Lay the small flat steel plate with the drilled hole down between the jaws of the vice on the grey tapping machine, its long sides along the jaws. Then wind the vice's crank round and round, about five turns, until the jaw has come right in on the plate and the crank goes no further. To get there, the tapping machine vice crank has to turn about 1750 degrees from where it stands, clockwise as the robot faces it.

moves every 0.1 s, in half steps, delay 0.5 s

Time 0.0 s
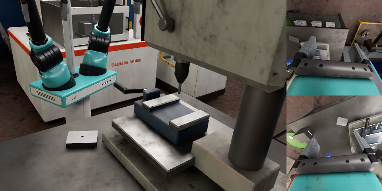C526 R428532441500600500588500547094 L507537541500600500588500548094

hold
R501506498498498499500
R502516499492496500500
R504532495484494497500
R507550492476490497500
R510562488470488495500
R510566488466486494500
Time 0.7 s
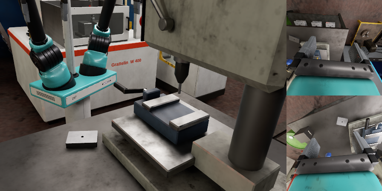C526 R428532441500600500588500547094 L507537541500600500588500548094

R509568486466484494500
R510568488469484493500
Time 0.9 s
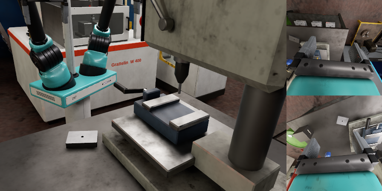C526 R429533441500600498588501548094 L507537541500600500588500548094

R510570488469484493500
R510570488469482493500
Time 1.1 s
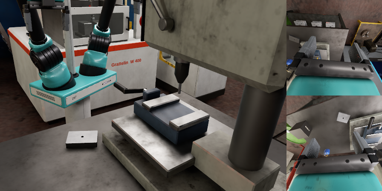C526 R429539440501599489586505551094 L507537541500600500588500548094

R510572486469478491500
R510570486472476489500
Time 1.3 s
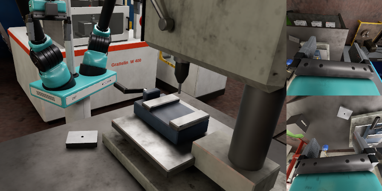C526 R431548438505597474583511555094 L507537541500600500588500548094

R510570488479474487500
R510570488485470487500
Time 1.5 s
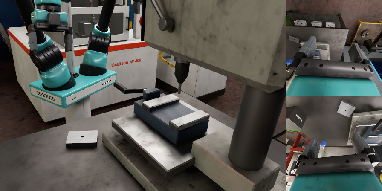C526 R432555437509593464580515559094 L507537541500600500588500548094

R508568488490468486500
R507566485496466484500
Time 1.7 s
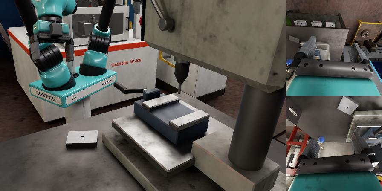C526 R433563435514588454576520562094 L507537541500600500588500548094

R505564485500466485500
R505562485502466486500
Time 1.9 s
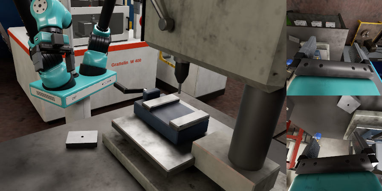C526 R434570434522582447571524567094 L507537541500600500588500548094

R504558487502468486500
R502558486502466486500
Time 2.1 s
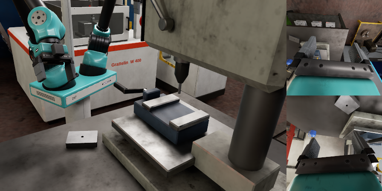C526 R435578432532578446564524573094 L507537541500600500588500548094

R502554488504466487500
R500550487505466489500
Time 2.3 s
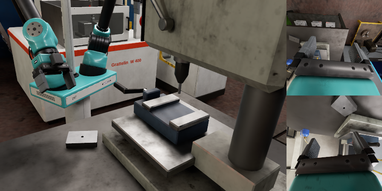C526 R436585431543576451555521581094 L507537541500600500588500548094

R498544487508466494500
R495538488509466497500
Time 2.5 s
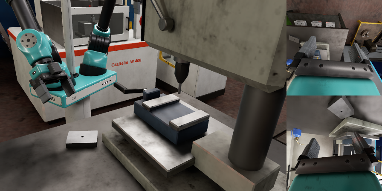C526 R436590429550574456548519586094 L507537541500600500588500548094

R495534490511466499500
R493532488512464502500
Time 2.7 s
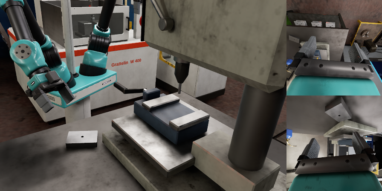C526 R437598428561571465535516593094 L507537541500600500588500548094

R493526489512470502500
R492518491510478503500
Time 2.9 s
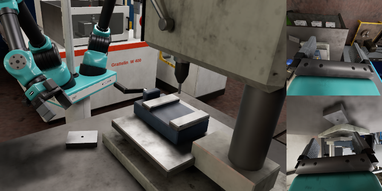C526 R437603426567570475523512597094 L507537541500600500588500548094

R495508494506486502500
R499504498
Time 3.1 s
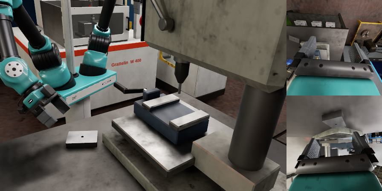C526 R437606425569570484514510599094 L507537541500600500588500548094

hold
hold
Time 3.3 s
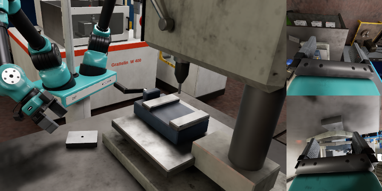C526 R436610423570571499497504600094 L507537541500600500588500548094

hold
R508504500
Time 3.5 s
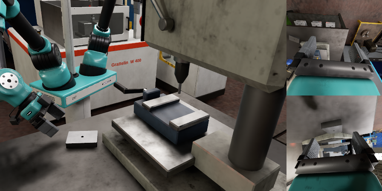C526 R435612423570572505492501600094 L507537541500600500588500548094

R517510499
R534520498
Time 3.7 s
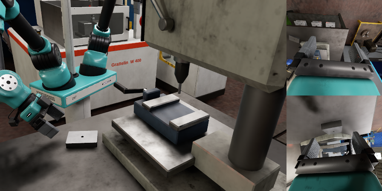C526 R435612423569572508489500599094 L507537541500600500588500548094

R544526499
R544526499
R537524501
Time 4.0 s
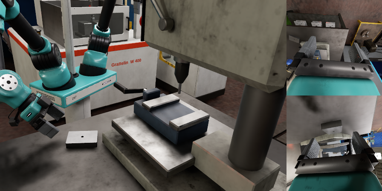C526 R435612423569572507489500599094 L507537541500600500588500548094

R531524501
R524522503
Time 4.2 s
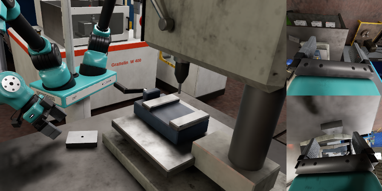C526 R437613423569572508489500599094 L507537541500600500588500548094

R520518502
R516514503
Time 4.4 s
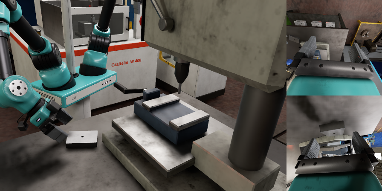C526 R443617422569572508489500599094 L507537541500600500588500548094

R508506500
R502502501
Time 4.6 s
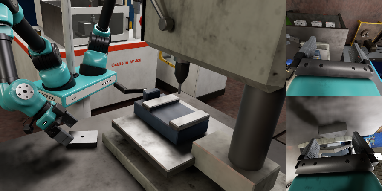C526 R446619422569572508489500599094 L507537541500600500588500548094

hold
R500500500500500500460
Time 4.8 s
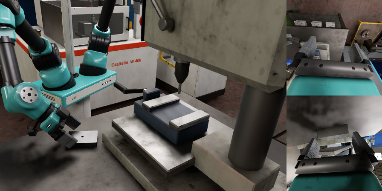C526 R449622423569572508489500599094 L507537541500600500588500548094

R500500500500500500460
R500500500500500500460
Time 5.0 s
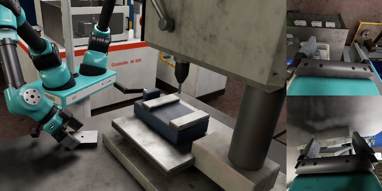C526 R451623423569572508489500599094 L507537541500600500588500548094

R500500500500500500460
R500500500500500500460
R500500500500500500460
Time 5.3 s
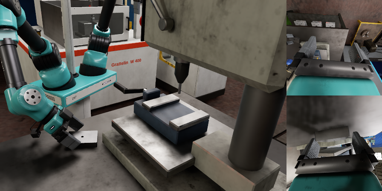C526 R451623423569572508489500599094 L507537541500600500588500548094

R500500500500500500490
R500500500500500500490
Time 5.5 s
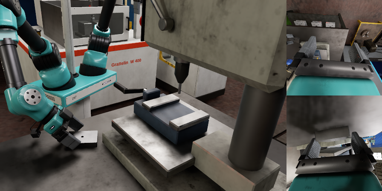C526 R451623423569572508489500599085 L507537541500600500588500548094

R500500500500500500490
hold
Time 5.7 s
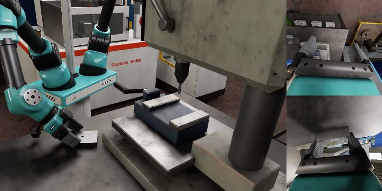C526 R451623423569572508489500599070 L507537541500600500588500548094

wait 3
R500488500
R501474498
R500446494500498500500
R500424487501496498500
R508406475501494498500
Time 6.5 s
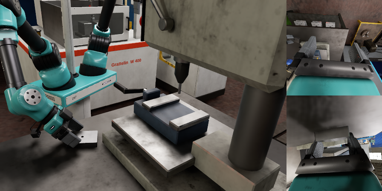C526 R451623423569572508489500599070 L507537541500600500588500548094

R521402465501492498500
R536408463499490498500
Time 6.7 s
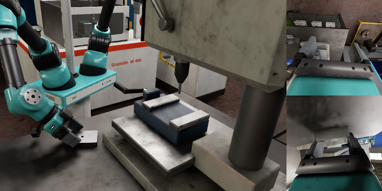C526 R451623423569572508489500599070 L507537541500600500588500548094

R551416463499488498500
R564426467501488498500
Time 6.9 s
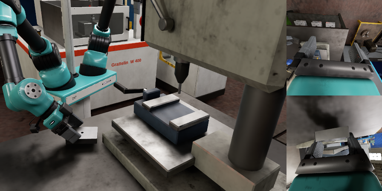C526 R451616422568572508488500599070 L507537541500600500588500548094

R575438473501490498500
R583442475499490498500
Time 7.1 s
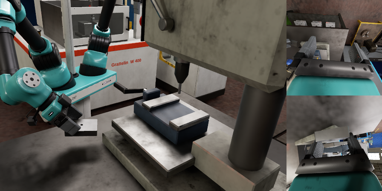C526 R452609420568573510486500599070 L507537541500600500588500548094

R586444478501490496500
R587450481501490496500
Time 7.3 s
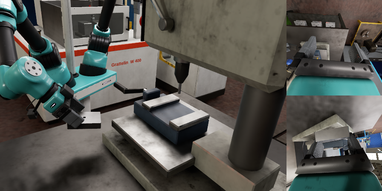C526 R455599416568573512482500598070 L507537541500600500588500548094

R589452481499490498500
R584460486499492498500
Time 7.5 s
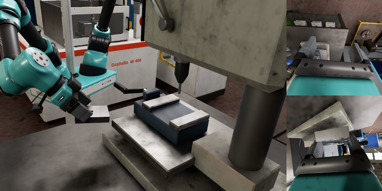C526 R464590412567573516477500597070 L507537541500600500588500548094

R576470490501494498500
R558482495501496498500
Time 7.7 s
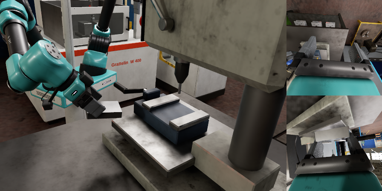C526 R474584410566573519473500596070 L507537541500600500588500548094

R536490498
R513490498
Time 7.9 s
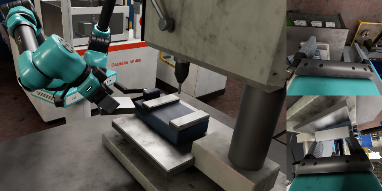C526 R484580408565573522469499595070 L507537541500600500588500548094

R504492499
hold
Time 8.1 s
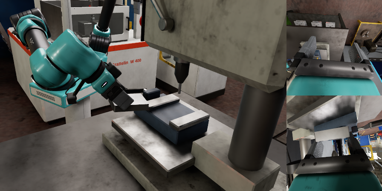C526 R493576406564573524466500594070 L507537541500600500588500548094

R498494499
R500494500
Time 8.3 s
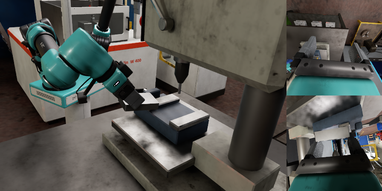C526 R498575406564573525465499594070 L507537541500600500588500548094

R511496499499498498500
R525498499495498494500
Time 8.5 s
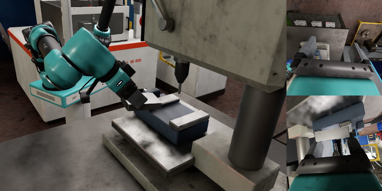C526 R500575406564573524465500594070 L507537541500600500588500548094

R542504500494500494500
R550506501491500495500
R544510501493500496500
